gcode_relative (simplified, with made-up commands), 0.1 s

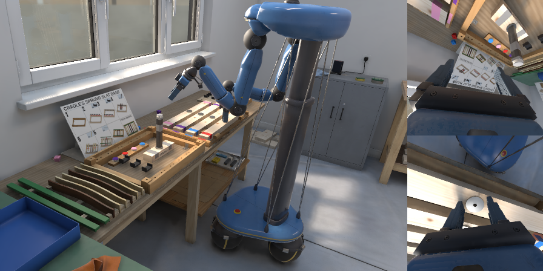R 343 46 50, 0 0 -100, -71 70 0, 52. L 386 475 281, 44 38 -82, -65 76 0, 94. Base. Camera -824 1576 790, 60 -68 -41, -73 -68 7

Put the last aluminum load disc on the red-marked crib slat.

T1 G91 G1 X0.1 Y0.2 Z2.5
